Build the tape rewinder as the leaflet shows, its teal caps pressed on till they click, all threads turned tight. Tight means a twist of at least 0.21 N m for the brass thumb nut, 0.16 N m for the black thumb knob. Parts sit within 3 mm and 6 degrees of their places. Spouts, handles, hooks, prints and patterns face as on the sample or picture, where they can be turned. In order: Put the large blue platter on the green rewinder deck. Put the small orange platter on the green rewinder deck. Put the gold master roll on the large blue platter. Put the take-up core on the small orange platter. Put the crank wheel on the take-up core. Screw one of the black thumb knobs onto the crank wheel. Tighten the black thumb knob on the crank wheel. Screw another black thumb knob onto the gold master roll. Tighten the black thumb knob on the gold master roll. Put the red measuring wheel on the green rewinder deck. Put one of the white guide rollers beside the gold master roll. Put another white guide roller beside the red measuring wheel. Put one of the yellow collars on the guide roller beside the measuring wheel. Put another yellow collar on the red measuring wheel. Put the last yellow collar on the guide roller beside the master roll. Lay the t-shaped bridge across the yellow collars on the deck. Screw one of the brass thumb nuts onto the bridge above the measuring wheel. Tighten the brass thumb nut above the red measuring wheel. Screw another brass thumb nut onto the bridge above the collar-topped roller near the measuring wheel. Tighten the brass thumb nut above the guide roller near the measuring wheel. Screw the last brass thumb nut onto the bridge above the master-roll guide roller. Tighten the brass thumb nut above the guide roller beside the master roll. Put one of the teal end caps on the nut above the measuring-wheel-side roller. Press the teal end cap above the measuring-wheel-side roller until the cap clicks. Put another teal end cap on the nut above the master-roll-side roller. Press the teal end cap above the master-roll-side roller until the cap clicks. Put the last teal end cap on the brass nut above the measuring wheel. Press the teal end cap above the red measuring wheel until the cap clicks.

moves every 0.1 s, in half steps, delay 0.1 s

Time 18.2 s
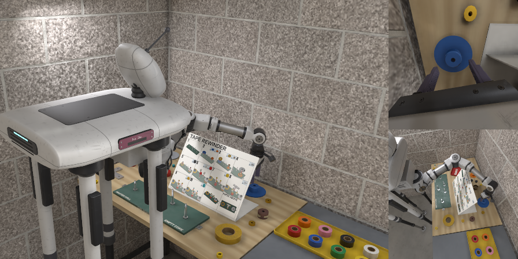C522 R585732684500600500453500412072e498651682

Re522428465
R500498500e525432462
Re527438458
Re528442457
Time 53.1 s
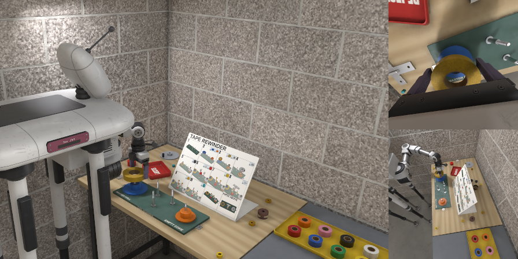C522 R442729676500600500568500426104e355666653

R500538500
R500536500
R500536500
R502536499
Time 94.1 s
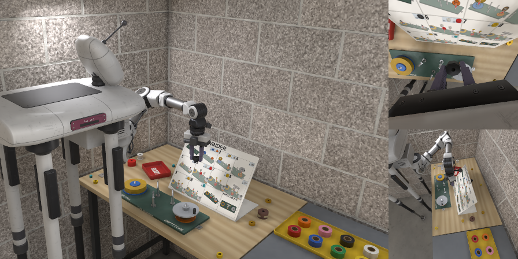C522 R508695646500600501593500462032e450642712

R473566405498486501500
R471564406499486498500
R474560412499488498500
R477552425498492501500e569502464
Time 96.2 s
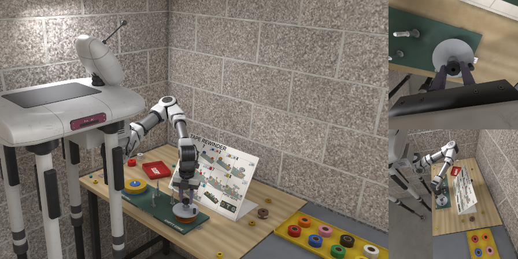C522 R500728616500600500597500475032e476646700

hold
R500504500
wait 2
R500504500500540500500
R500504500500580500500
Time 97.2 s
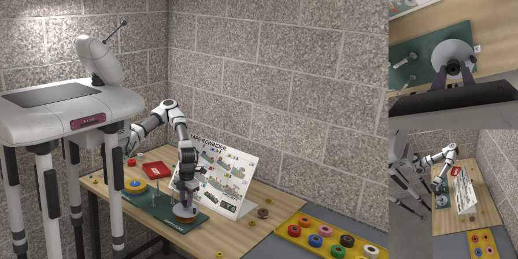C522 R500729616500600500555500416032e477652701

R500504500502622499500
R500504500500622500500
R500504500500622500500
R500504500500622500500
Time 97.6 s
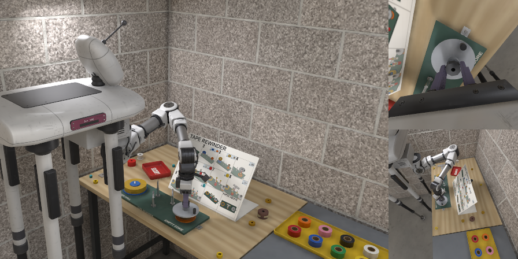C522 R500729616500600500475500403032e477655702

R500504500500622500500
R500504500500622500500e503524503
R500504500500622500500
R500504500500622500500
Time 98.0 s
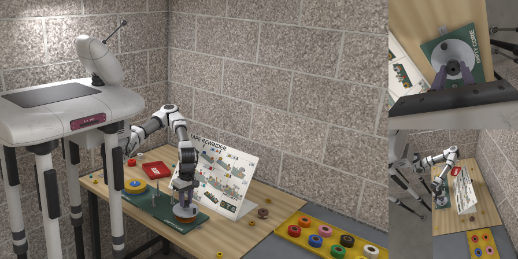C522 R500729616500600500412500453032e477658703

R500504500500622500500
R500504500500624500500
R500504500500624500500
R500504500500622500500
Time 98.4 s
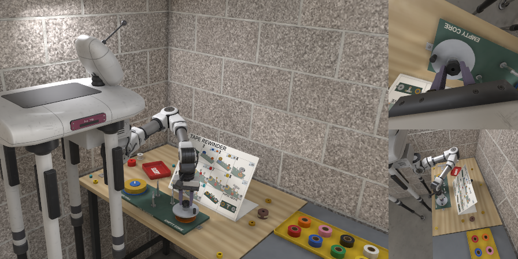C522 R500729617500600500403500524032e477660703

R500504500500622500500
R500504500500622500500
R500504500500622500500
R500504500500622500500
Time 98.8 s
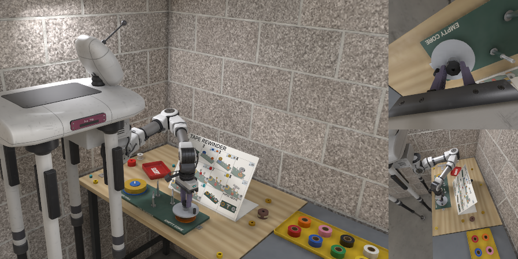C522 R500729616500600500452500588032e478662703

R500504500500622500500
R500504500500622500500e501518502
R500504500500622500500
R500504500500620500500
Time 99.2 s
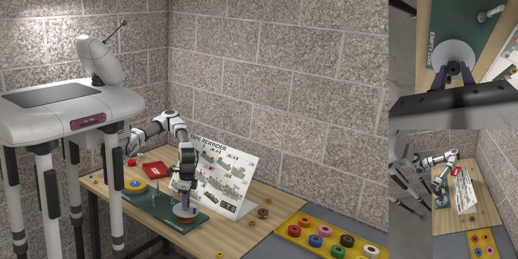C522 R500729616500600500532500595032e478664703

R500504500500606500500
R500504500500584500500
R500504500500550500500
hold
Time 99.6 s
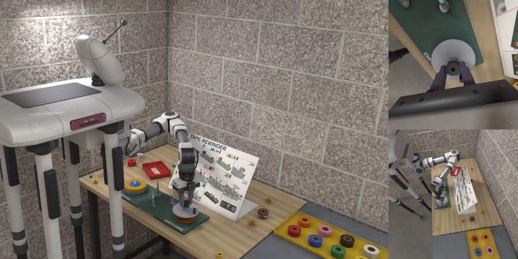C522 R500729616500600500589500546032e478666703

hold
hold
R500504500500500500510
hold
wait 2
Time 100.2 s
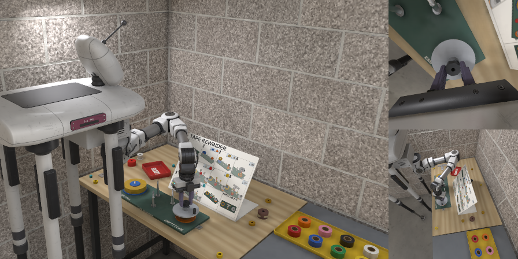C522 R500729616500600500591500542035e478666703

hold
hold
R500498500500482500500
R500500500500448500500
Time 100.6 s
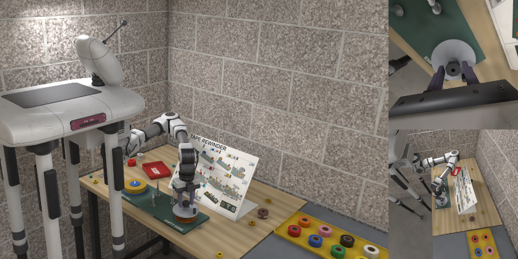C522 R500730616500600500591500542042e478667703

R500500500500414500500
R500500500500394500500e500498500
R500500500500384500500
R500500500500380500500
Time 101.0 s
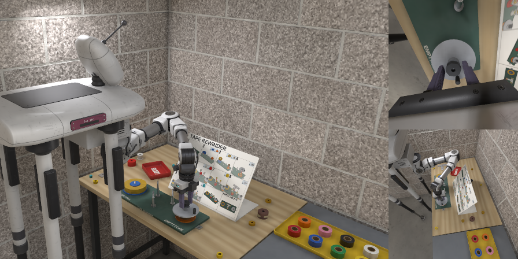C522 R500730616500600500559500581042e478665703

R500500500500378500500
R500500500499378498500
R500500500499380498500
R500500500500380500500
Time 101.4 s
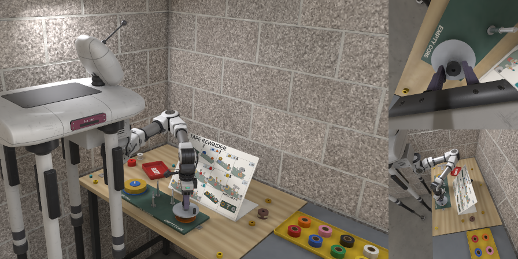C522 R500730616500600500470500595042e478663703

R500500500498380501500e499492498
R500500500498380501500
R498500501500378500500
R500500500500378500500e500492500
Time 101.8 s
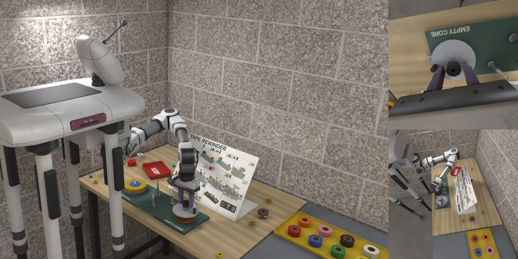C522 R500730616500600500409500542042e478660703

R500500500500380500500
R500500500500380500500
R500500500500380500500
R500500500499380498500
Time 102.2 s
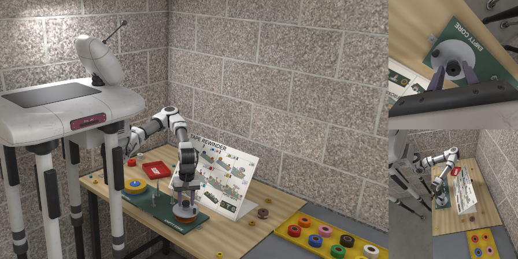C522 R500730616500600501408500461042e478658702

R500500500499380498500
R500500500500378500500
R500500500498378501500
R500500500500380500500e500490497
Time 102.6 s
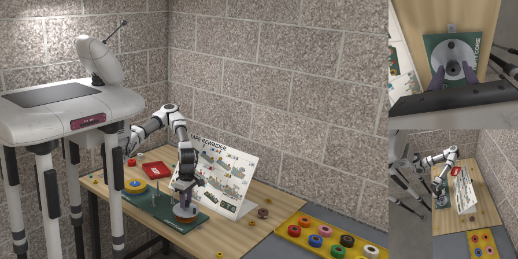C522 R500730616500600500467500406042e477655702

R500500500500380500500
R500500500500380500500
R500500500500378500500
R500500500500378500500
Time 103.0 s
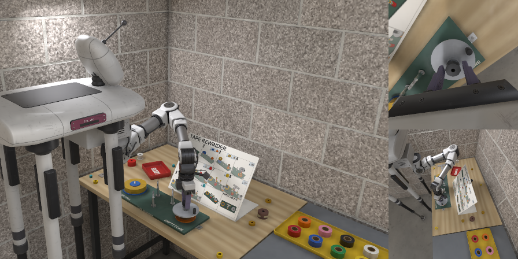C522 R500730616500600500547500412042e477652701

R500500500500394500500
R500500500499418498500
R500500500499448498500
R500500500500476500500
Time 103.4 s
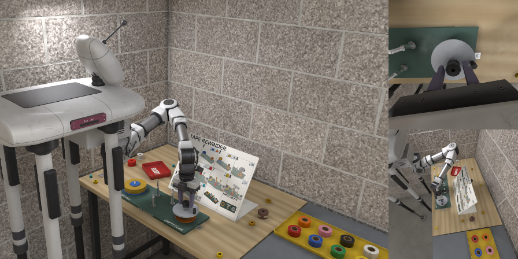C522 R500730616500600500592500460042e477648701

hold
hold
R500500500500500500460
R500500500500500500460
R500500500500500500460
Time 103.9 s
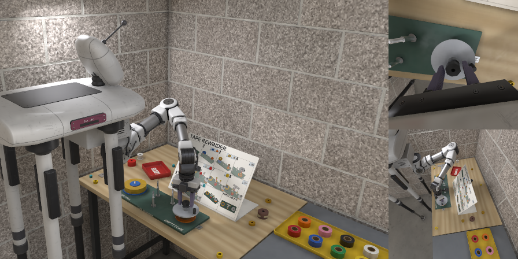C522 R500730616500600500594500466042e477648700

hold
R500500500500500500467
hold
R500500500500520500500
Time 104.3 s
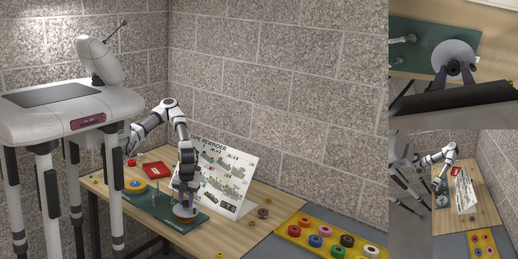C522 R500730616500600500594500466032e477648700

R500500500500554500500
R500500500500588500500e501522507
R500500500500608500500
R500500500500618500500
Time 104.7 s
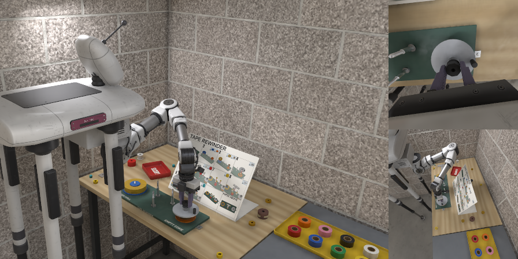C522 R500730616500600500578500438032e477650701

R500500500500620500500
R500500500500620500500
R500500500500620500500
R500500500500622500500
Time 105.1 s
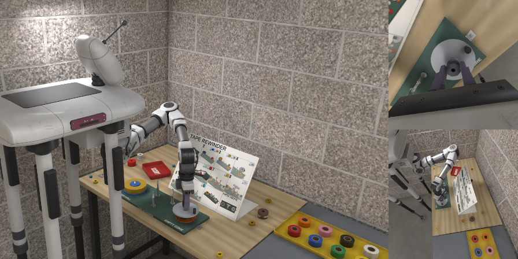C522 R500730616500600500498500400032e477655702

R500500500502622499500
R500500500502620499500e503520503
R500500500502620499500
R500500500502620499500
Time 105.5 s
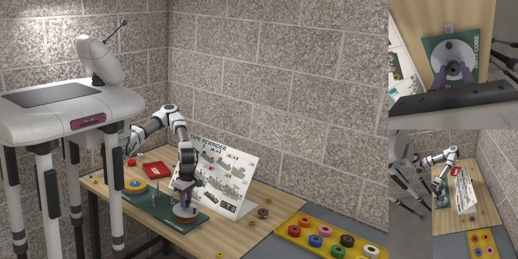C522 R500730616500600500425500434032e477659703

R500500500502622499500
R500500500502622499500
R500500500502622499500
R500500500502620499500
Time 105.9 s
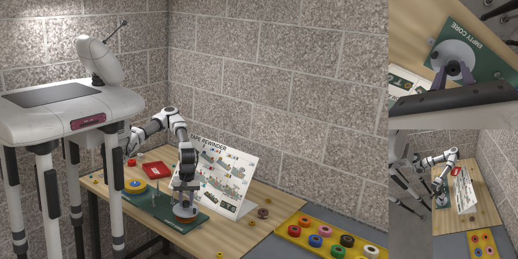C522 R500730616500600500400500501032e477660703

R500500500502620499500
R500500500500620500500
R500500500499622498500e498516501
R500500500499622498500
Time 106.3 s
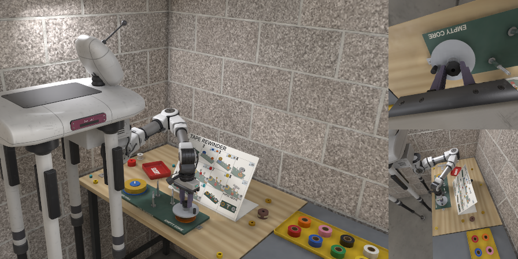C522 R500730616500600500441500581032e478663703

R500500500500622500500
R500500500500620500500
R500500500500620500500
R500500500500620500500
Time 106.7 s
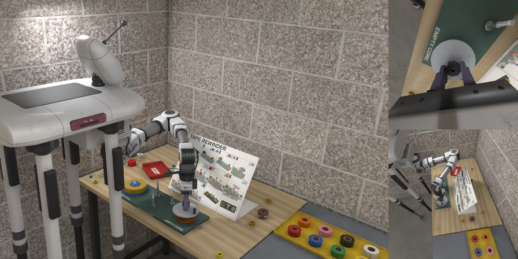C522 R500730616500600500521500598032e478665703

R500500500500622500500
R500500500500608500500
R500500500500586500500
R500500500500556500500
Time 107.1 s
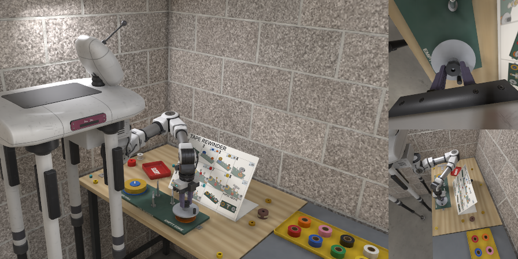C522 R500730616500600500583500555032e478666703

hold
hold
R500500500500500500500
hold
R500500500500500500510
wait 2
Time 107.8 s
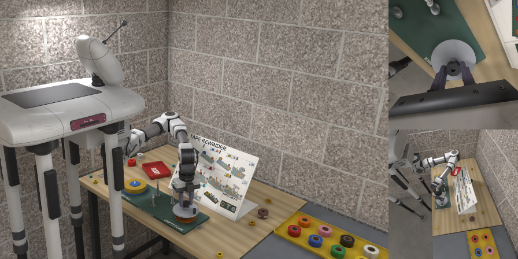C522 R500730616500600500592500540032e478666703

hold
hold
hold
R500500500500494500500
R500500500500466500500e500508503
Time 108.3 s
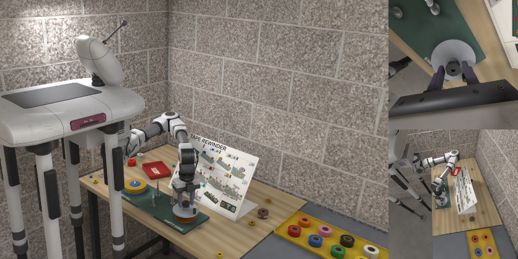C522 R500730616500600500592500540042e478666703

R500500500500430500500
R500500500500402500500
R500500500500388500500
R500500500500380500500
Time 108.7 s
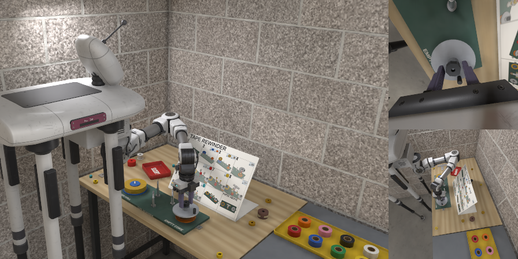C522 R500730616500600500561500579042e478666703

R500500500500378500500
R500500500500380500500
R500500500499380498500
R500500500499380498500
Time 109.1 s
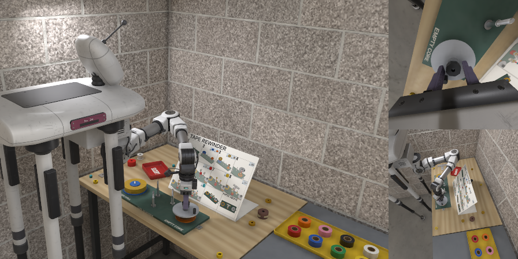C522 R500730616500600501483499598042e478663703

R500500500500378500500
R500500500498378501500e499494498
R500500500498380501500
R500500500500380500500
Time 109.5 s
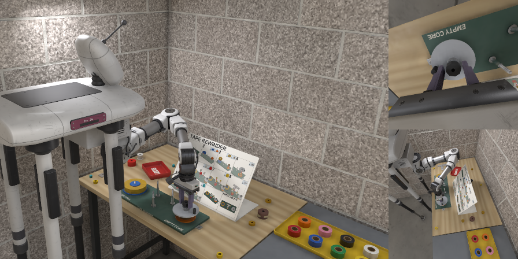C522 R500730616500600500421500562042e478662703

R500500500500380500500
R500500500500380500500e498494501
R498500501499380498500
R500500500500378500500
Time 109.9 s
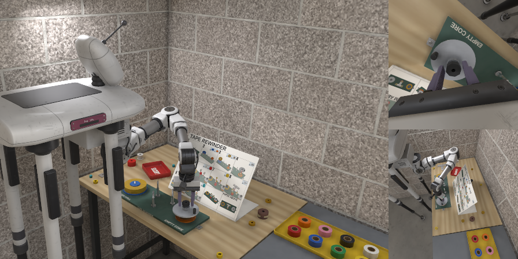C522 R500730616500600500404500474042e478659703

R500500500500378500500
R502500499500380500500
R500500500500380500500
R500500500500380500500
